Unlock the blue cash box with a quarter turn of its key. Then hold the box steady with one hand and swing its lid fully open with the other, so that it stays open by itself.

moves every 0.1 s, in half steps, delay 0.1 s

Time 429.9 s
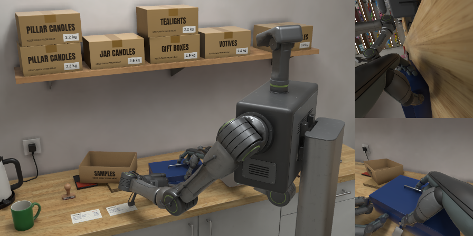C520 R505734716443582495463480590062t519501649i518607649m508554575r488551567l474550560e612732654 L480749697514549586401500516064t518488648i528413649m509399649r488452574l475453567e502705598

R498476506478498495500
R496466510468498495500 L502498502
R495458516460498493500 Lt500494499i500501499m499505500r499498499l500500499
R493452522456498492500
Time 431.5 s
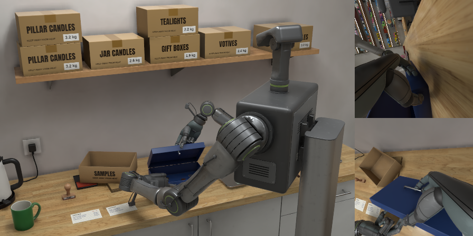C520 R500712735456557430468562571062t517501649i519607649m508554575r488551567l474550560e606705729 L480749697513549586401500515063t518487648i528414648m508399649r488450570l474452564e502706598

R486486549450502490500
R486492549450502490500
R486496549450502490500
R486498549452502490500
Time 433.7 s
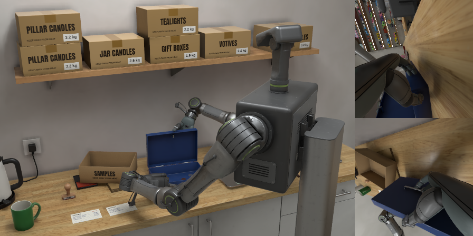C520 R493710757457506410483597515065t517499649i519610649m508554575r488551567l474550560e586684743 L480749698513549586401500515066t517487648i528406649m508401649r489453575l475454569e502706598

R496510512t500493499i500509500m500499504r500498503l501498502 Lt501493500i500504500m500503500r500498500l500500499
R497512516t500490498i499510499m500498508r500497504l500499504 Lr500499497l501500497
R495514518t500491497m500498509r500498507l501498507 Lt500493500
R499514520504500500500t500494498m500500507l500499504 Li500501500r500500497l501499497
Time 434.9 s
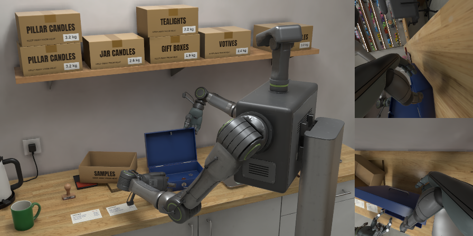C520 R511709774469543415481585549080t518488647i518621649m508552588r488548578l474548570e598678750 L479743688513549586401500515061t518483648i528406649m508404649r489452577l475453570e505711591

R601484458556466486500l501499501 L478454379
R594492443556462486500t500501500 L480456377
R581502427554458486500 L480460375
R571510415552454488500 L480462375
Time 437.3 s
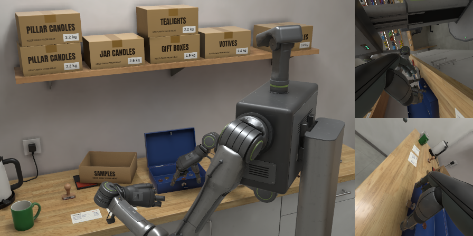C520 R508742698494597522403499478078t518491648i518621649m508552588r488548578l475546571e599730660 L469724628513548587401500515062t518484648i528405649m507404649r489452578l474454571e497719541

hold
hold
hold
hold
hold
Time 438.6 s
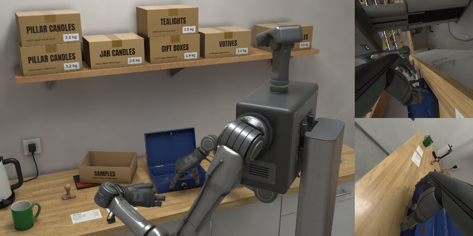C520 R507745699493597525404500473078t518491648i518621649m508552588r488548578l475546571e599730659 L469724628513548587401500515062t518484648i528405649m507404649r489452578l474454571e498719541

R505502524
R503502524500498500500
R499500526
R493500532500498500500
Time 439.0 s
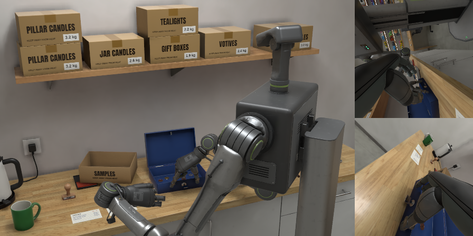C520 R507745703493597525404500472078t518491648i518621649m508552588r488548578l475546571e600730666 L469724628513548587401500515062t518484648i528405649m507404649r489452578l474454571e498719541

R486498545
R480498561500498500500i499500500
R475500575t497500500
R471500583500496502500t496500500
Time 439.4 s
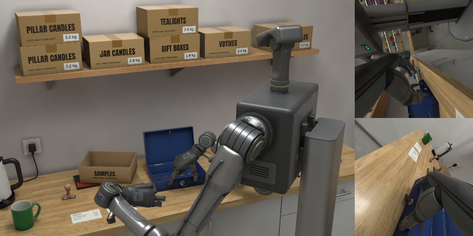C520 R504745710493597525404501471078t520491648i518621649m508552588r488548578l475546571e600729675 L469724628513548587401500515062t518484648i528405649m507404649r489452578l474454571e498719541

R469500587i499500500
R469498587500496502500
R471496587500496502500t497502500
R471498585500496502500
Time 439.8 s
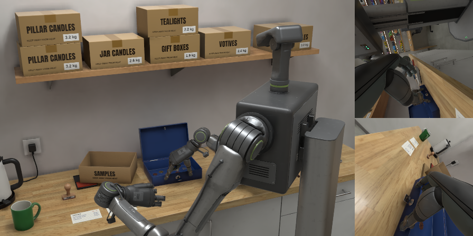C520 R499745725492597524405500469078t518490648i518620649m508552588r488548578l475546571e598725692 L469724628513548587401500515062t518484648i528405649m507404649r489452578l474454571e498719541

R473498581500496502500t497501500
R477498573502496500500t497501500
R480496563502496500500i499499500
R486498553i499498500
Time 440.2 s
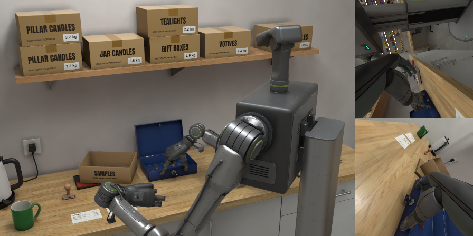C520 R494745738492597524406500467078t517491648i518621649m508552588r488548578l475546571e595719705 L469724628513548587401500515062t518484648i528405649m507404649r489452578l474454571e498719541

R487496540500498502500i499497500
R493498530i500497500
R497498518t499501500i500496501
R500496506i500496501
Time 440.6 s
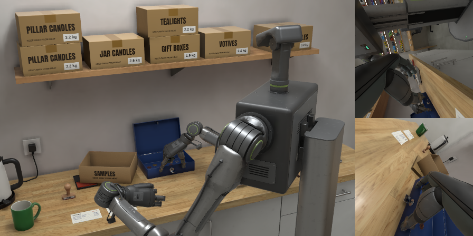C520 R492745745491597524406500465076t517491648i518618649m508552588r488548578l475546571e593715711 L469724628513548587401500515062t518484648i528405649m507404649r489452578l474454571e498719541

R504490494i499494502
R505480482t499501500i499494501
R507464476t500501500i500496501
R507452476t501499500i500505499
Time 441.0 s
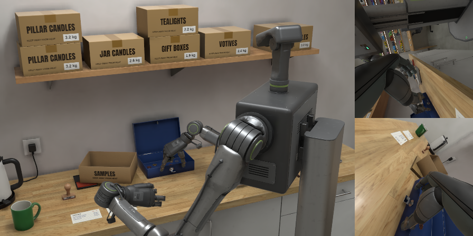C520 R492744744491597524406500466072t516492648i517611651m508552588r488548578l475546571e593715712 L469724628513548587401500515062t518484648i528405649m507404649r489452578l474454571e498719540

R505458484i500509498
Rt501499500
hold
hold
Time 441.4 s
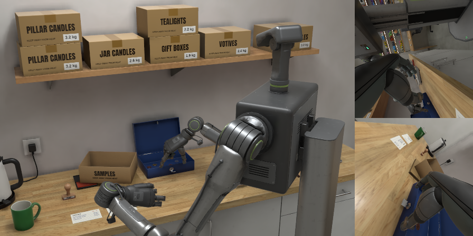C520 R492738742491597524406500466077t517491648i517620649m508552588r488548578l475546571e593715712 L469724628513548587401500515062t518484648i528405649m507404649r489452578l474454571e498719540

hold
Ri501501500m500500501
Rt500499500i503502500m499501514
Rt500498499i507503500m498511537
Rt500497499i508503500m499544554
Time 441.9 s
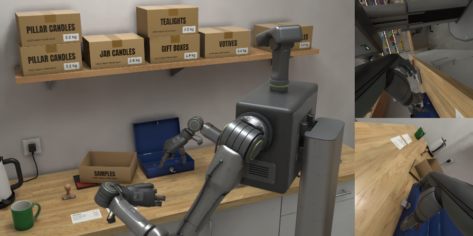C520 R492738742491597524406500466078t517490648i519621649m507552592r488548578l475546571e593715712 L469724628513548587401500515062t518484648i528405649m507404649r489452578l474454571e498719540

Ri507502500m501568542
R502498498m502549519
Rm501527502
Rm500512500
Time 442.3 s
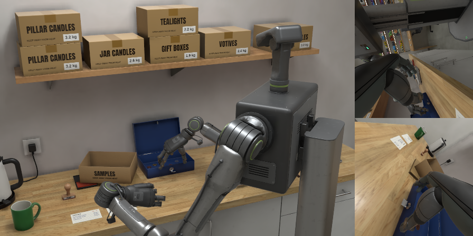C520 R492738742491597524406500466113t517488647i528625648m507613649r488548578l475546571e593715712 L469724628513548587401500515062t518484648i528405649m507404649r489452578l474454571e498719540

Rm500508500
hold
hold
R496482498498502504500t500508501i500497501m500496500
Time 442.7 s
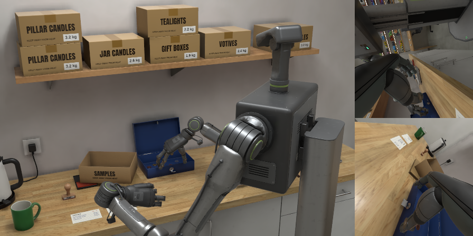C520 R493738741491597524406500466114t517488647i528625648m507625649r488548578l475546571e593715712 L469724628513548587401500515062t518484648i528405649m507404649r489452578l474454571e498719540

R488466498498506506500t500512501i500493501m500493500
R474456497496510510500t500513501i500490501m500490500
R458456495494514514500t500511500i500490499m500490500
R444460494493516516500t500510500i500491499m500490500
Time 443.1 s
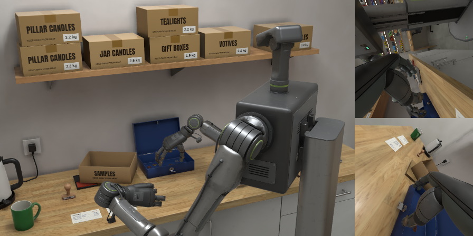C520 R490733741488597523405496469096t518501648i528615650m507615649r488548578l475546571e592714713 L469724628513548587401500515062t518484648i528405649m507404649r489452578l474454571e498719540

R434462494493516518500t500511500i500491500m500490500
R430466494493516518500t500511500i500490500m500489500
R430468494493516518500t500511500i500490500m500489500
R428470497493514518500t500510500i500490500m500489500
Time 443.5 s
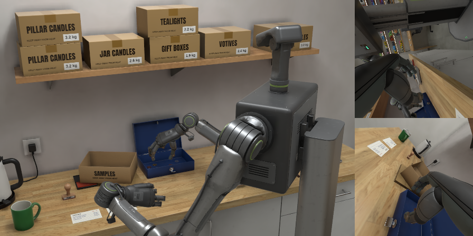C520 R478727740481596520403485479069t518515648i528602649m507602649r488548578l475546571e586713712 L469724628513548587401500515062t518484648i528405649m507404649r489452578l474454571e498719541

R428474497493514518500t500509500i500490500m500489500
R426476497493514518500t500508500i500489500m500489500
R428478497493514518500t500506500i500489500m500490500
R428478495493514518500t501505499i500497500m500497499r500500499l500500499
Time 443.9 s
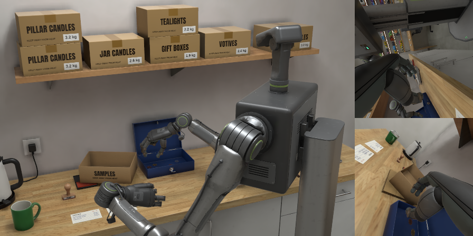C520 R465723740473595517404475488044t517526648i528588649m507587649r488548578l475546571e578711710 L469724628513548587401500515062t518484648i528405649m507404649r489452578l474454571e498719540

R430480496493514518500t500498500i501500500m501500500r500499500l500501500
R434482496493514518500t500500501i500498500m500498500l500501500
R440486496495514518500t501507499i500494499m500496499r500500499l500500499
R446492496495514516500t502521495i499489498m500490497r500500497l500500497
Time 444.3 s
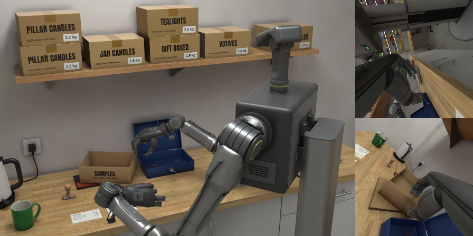C520 R453720739465592515406465497039t518527648i528584649m507584649r488547578l475547571e570709707 L469724628513548587401500515062t518484648i528405649m507404649r489452578l474454571e498719540

R452496496495514516500t500502499i500499500m500500501r500500501l500499500
R464506497493512514500t499492502i500503501r500500502
R474510497492512512500
R486508498496508508500m500501500
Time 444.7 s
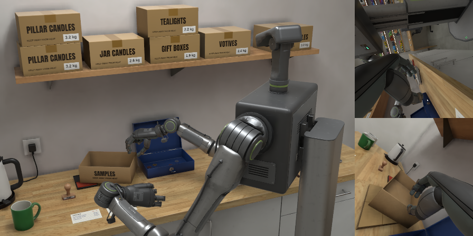C520 R444720739458590514410457506032t518531648i528581649m507582649r488547579l474546570e566708704 L469724628513548587401500515062t518484648i528405649m507404649r489452578l474454571e498719540

Ri500501500
hold
hold
hold
R502516500
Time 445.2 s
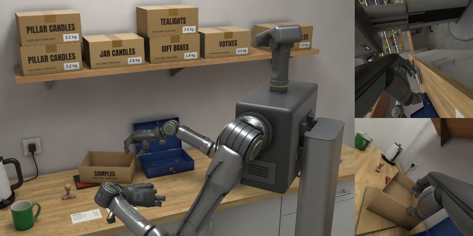C520 R443721739457589514411455509036t518529648i528583649m507582649r488547579l474546570e565709702 L469724628513548587401500515062t518484648i528405649m507404649r489452578l474454571e498719540

R502534500
R504550498
R504552498
R504548498
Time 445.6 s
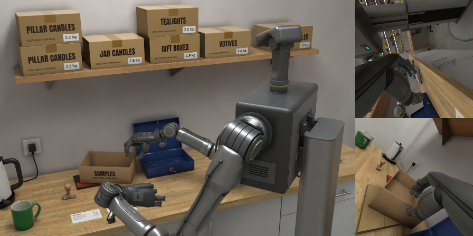C520 R442726739457589514411455508036t518529648i528583649m507582649r488547579l474546570e566710701 L469724628513548587401500515062t518484648i528405649m507404649r489452578l474454571e498719540

R504542500
R502532500
R502526500
R502516498
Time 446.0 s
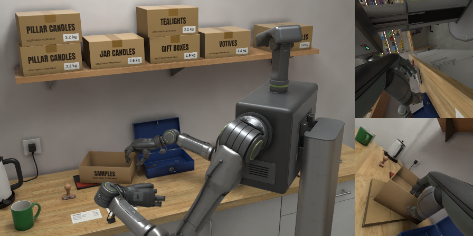C520 R443734739457589514411455508036t518528648i528583649m507582649r488547579l474546570e567711699 L469724628513548587401500515062t518484648i528405649m507404649r489452578l474454571e498719540

hold
hold
hold
Rt500503500i500499500m500498500
Rt500507500i500495500m500495500
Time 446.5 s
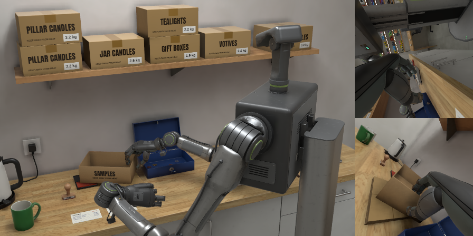C520 R443736739457589514411455509036t518528648i528583649m507582649r488547579l474546570e567711699 L469724628513548587401500515062t518484648i528405649m507404649r489452578l474454571e498719540

hold
Rt500506500i500495500m500495500
Rt500505500i500495500m500495500
Rt500505500i500495500m500495500
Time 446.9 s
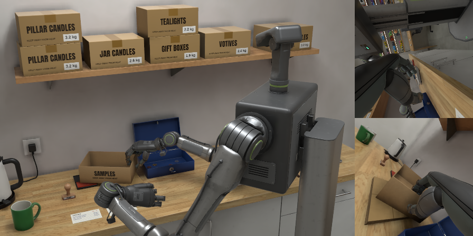C520 R443736739457589514411455509024t518536648i528578649m507577649r488547579l474546570e567711699 L469724628513548587401500515062t518484648i528405649m507404649r489452578l474454571e498719540

Rt500505500i500495500m500495500
Rt500505500i500495500m500495500
Rt500506500i500495500m500495500
Rt500501500i500495500m500495500
